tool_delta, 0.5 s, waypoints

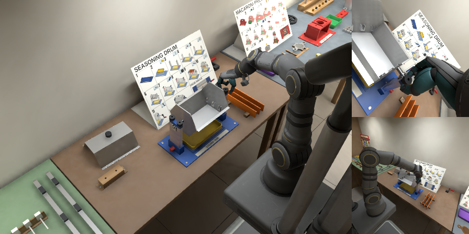R 201 929 1052, 0 100 0, -85 0 53, 18, tips 13 18 104, 13 61 105, 6 36 62. Base. Camera 1116, -1 72 69, 100 1 0

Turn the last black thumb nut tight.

R499500500500500501494t500504500i499497500m500500500 B500500500
